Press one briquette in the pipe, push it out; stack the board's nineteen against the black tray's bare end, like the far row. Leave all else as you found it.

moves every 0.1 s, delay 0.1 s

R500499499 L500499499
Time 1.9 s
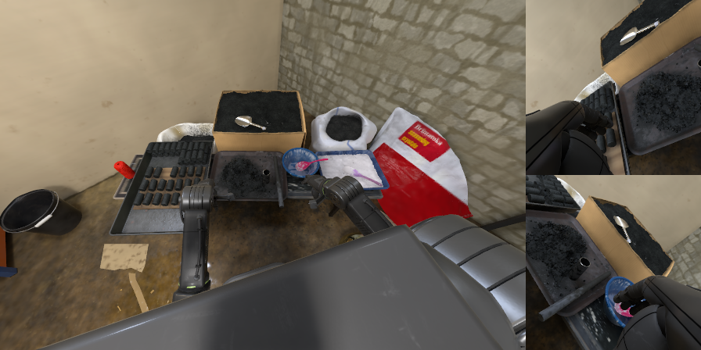C557 R546649325500600500470500595081t513490603i518589604m503590605r489590602l476588586e595613241 L457645319500600500530500405081t513510603i518411604m503410605r489410602l476412586e461627226

B504501496
B514503485
B527506470
L498502502 B540508456
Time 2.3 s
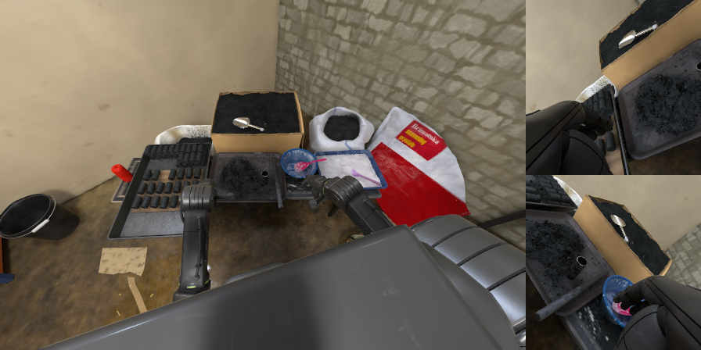C557 R546648326500600500470500595081t513490603i518589604m503590605r489590602l476588586e595613243 L457645320499600500530501405081t513510603i518411604m503410605r489410602l476412586e461627226

B551510445
B559511438
B562511434
R499500500 B561510434
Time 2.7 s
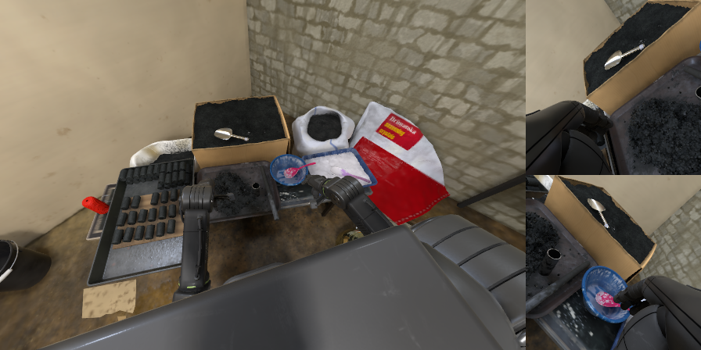C557 R546648325500600500470500595081t513490603i518589604m503590605r489590602l476588586e596613242 L457645319500600500530500405081t513510603i518411604m503410605r489410602l476412586e461627226

B557510437
B551509445
B541508456
B528506470
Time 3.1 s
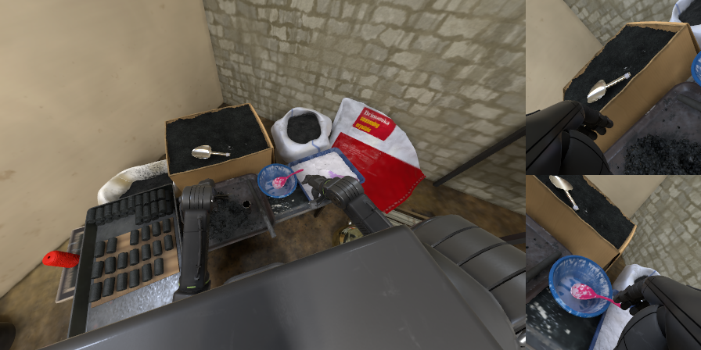C558 R546649325500600500470500595081t513490603i518589604m503590605r489590602l476588586e596613240 L457645319500600500530500405081t513510603i518411604m503410605r489410602l476412586e462626223

B513503485
hold
hold
hold
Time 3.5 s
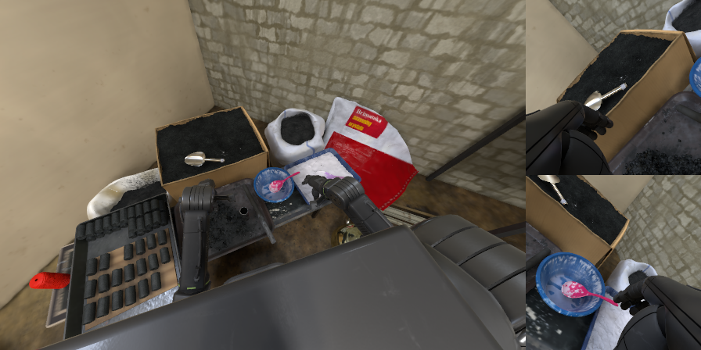C557 R546648325500600500470500595081t513490603i518589604m503590605r489590602l476588586e595613241 L457645319500600500530500405081t513510603i518411604m503410605r489410602l476412586e461627226

hold
hold
hold
hold
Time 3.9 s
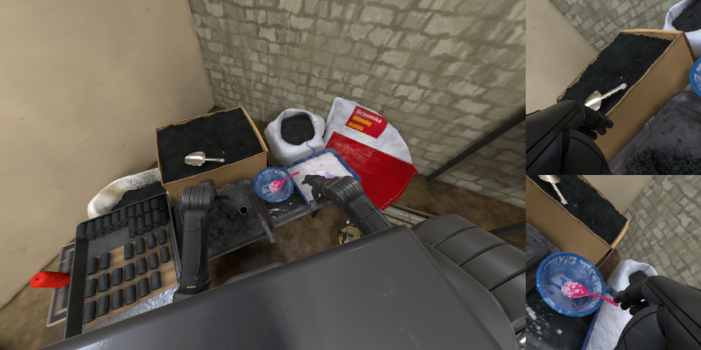C557 R546649325500600500470500595081t513490603i518589604m503590605r489590602l476588586e595613241 L457645319500600500530500405081t513510603i518411604m503410605r489410602l476412586e461627226

hold
L500500501501500499500
L502500506505500498500e494501499
L507500513511500494500e486502496
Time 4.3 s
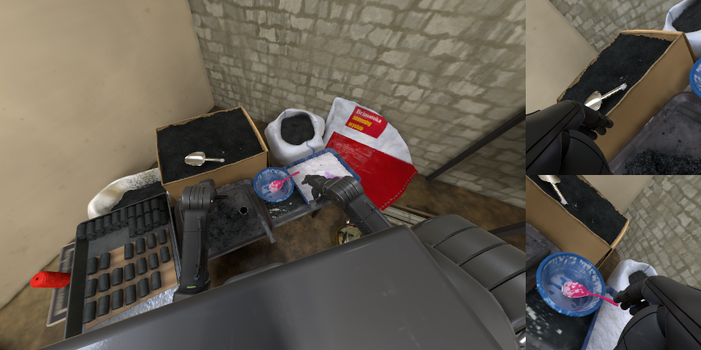C557 R546649325500600500470500595081t513490603i518589604m503590605r489590602l476588586e595613241 L457645319500600500530500405081t513510603i518411604m503410605r489410602l476412586e461627226

L513500520518501489500e476503493
L520499524524501482500e467502490
L526498523528502474500e459501487
L531497516528503466500e452499485
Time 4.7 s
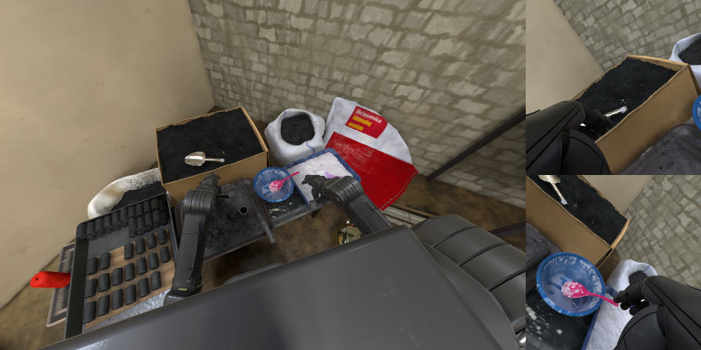C557 R546649325500600500470500595081t513490603i518589604m503590605r489590602l476588586e595613241 L463645328514597522531517406081t513510603i518411604m503410605r489410602l476412586e454627225

L530496506526504458500e448496484
L525495495522505452500e446493484
L515493486517505449500e446489484
L504492479511504449500e449486485
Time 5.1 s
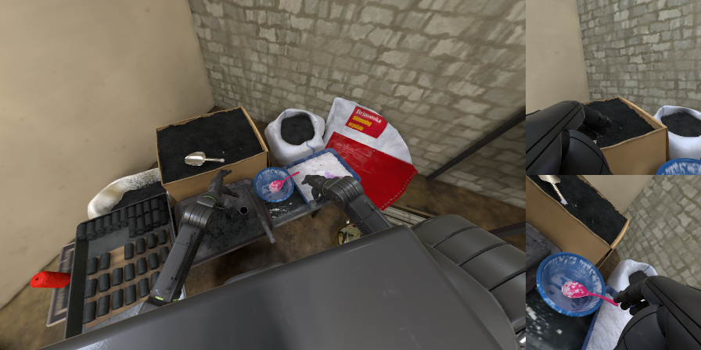C557 R546648325500600500470500595081t513490603i518589604m503590605r489590602l476588586e595613241 L475642330562563547539527412081t513510603i518411604m503410605r489410602l476412586e433625218

L494492477507504452500
L488493477504503458500
L485494481502502468500
L487495487501501478500
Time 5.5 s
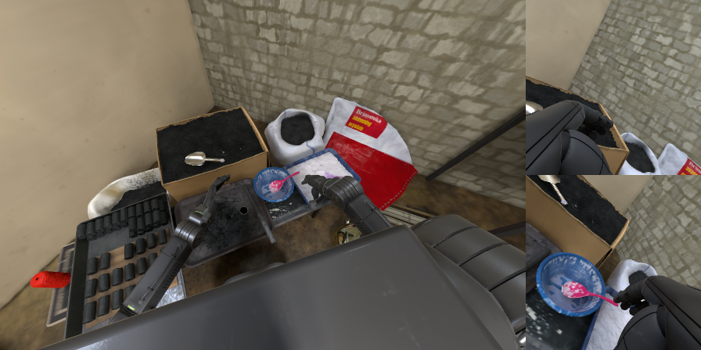C557 R546649325500600500470500595081t513490603i518589604m503590605r489590602l476588586e595613242 L473638323586520548547510412081t513510603i518411604m503410605r489410602l476412586e419621214

L493497493
L497498497
L500499498500501499500
hold
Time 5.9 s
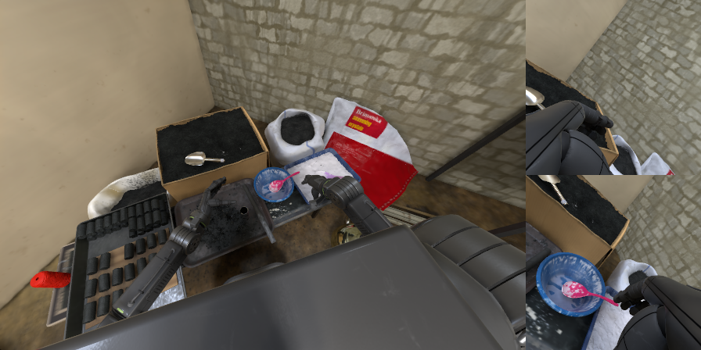C557 R546649325500600500470500595081t513490603i518589604m503590605r489590602l476588586e595613242 L471637321587511547547506412081t513510603i518411604m503410605r489410602l476412586e417619213

L500500499
Rt500501500i500499500m500499500r500499500l500499500
R497500497500495501500t500506501i500494501m500493500r500493500l500495503
R494500493501487502500t500512501i500489501m500488500r500488500l500492504 L500501499
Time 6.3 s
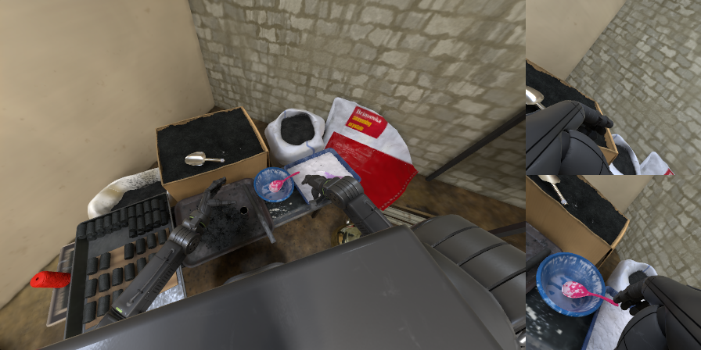C557 R546649325500600500469500595081t513492604i518586605m503587605r489587602l476586587e596613242 L471638321588511547546506412081t513510603i518411604m503410605r489410602l476412586e416619214

R491500489501481503500t500515501i500486501m500488500r500488500
R490500488502478503500t500509500i500492500m500493500r500494500l501495502 L500502499
R490501488501478503500t500510500i500495500r500495500l501494502
R490501488501478504500t500502500i500499500m500497500r500497500 L500502500
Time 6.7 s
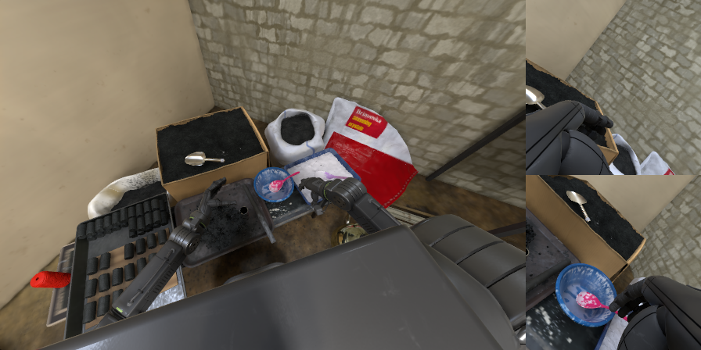C557 R543649322497600501449498586057t513505605i518574606m503576605r490577602l477579590e601609243 L471638321588511547546506412081t513510603i518411604m503410605r489410602l476412586e416619214

R490501488501478504500t500507500i500497500r500497500 L500502500
R490500488501478504500t500498500i500501500m500499500r500499500 L500503499
R489500488501477504500t500498500i500499500m500498500r500499500 L500503499
R489500488501477504500r500499500
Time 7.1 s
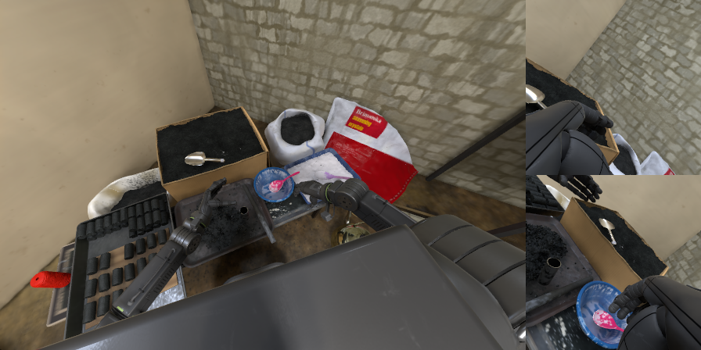C557 R539649318493600501428494570052t513509605i518573606m503574605r490573602l477575591e609601247 L471639321588511547546506412081t513510603i518411604m503410605r489410602l476412586e416619214

R489500489501478504500 L500502499
R489500489501478503500 L500503499
R490501488501478503500 L500503499
R490501488501478503500 L500503499
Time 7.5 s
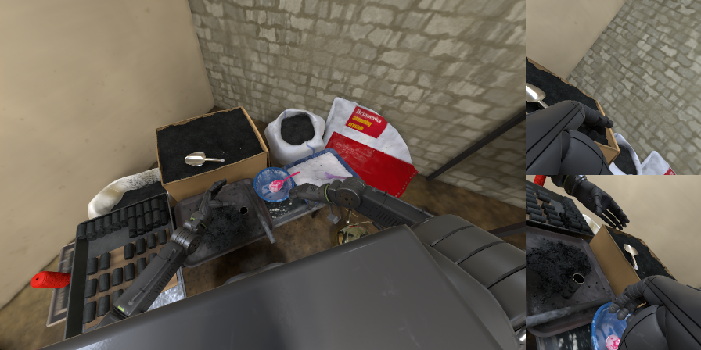C557 R535650314489599499413490547053t513507605i518572606m503572605r490573602l477575591e614594255 L471640321588511547546506412081t513510603i518411604m503410605r489410602l476412586e416619214

R490500488501478504500 L500503499
R489500489501478504500 L500503499
R489500489501477504500 L500503499
R489501488501477504500 L499503499
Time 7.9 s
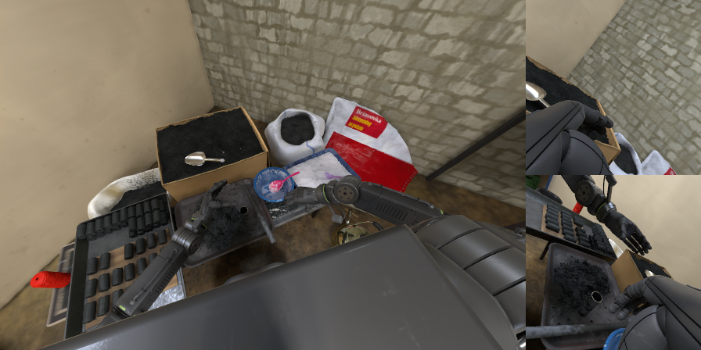C557 R531650309484599497403485519053t513507605i518572606m503572605r490573602l477575591e616590264 L471642321588511547546506412081t513510603i518411604m503410605r489410602l476412586e416619215

R489500488501477504500 L499502499
R489500488501478503500 L499502499
R489500489501478503500 L500502499
R489501488501478503500 L500503499
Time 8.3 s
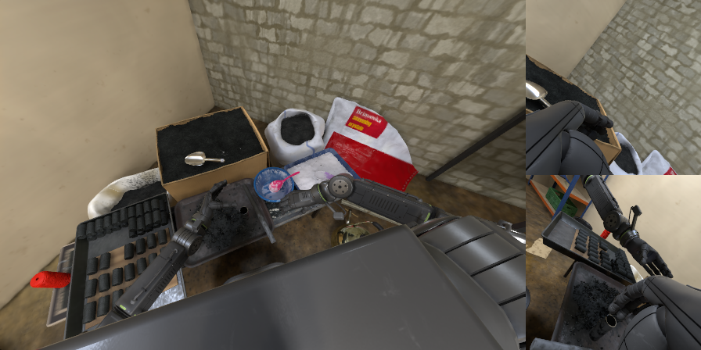C557 R527650305482598493402481492053t513507605i518572606m503572605r490573602l477575591e613593268 L471643321588511547546506412081t513510603i518411604m503410605r489410602l476412586e416619215

R489501489501478504500
R489500488501478504500 L500502499
R489500489501478503500 L500502499
R489500488501477503500 L500502499
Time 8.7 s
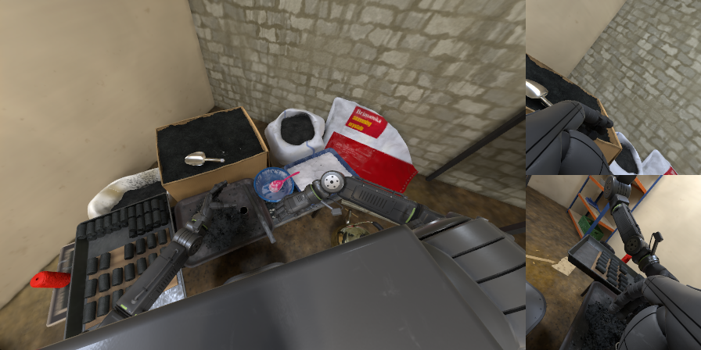C557 R524651302480597490408478469053t513507605i518572606m503572605r490573602l477575591e609597271 L471643321588511547546506412081t513510603i518411604m503410605r489410602l476412586e417619215

R489501489502478503500 L500502499
R489501489501478503500 L500502499
R489501489501478503500e485507518 L500502499
R489500489501478503500e486503522
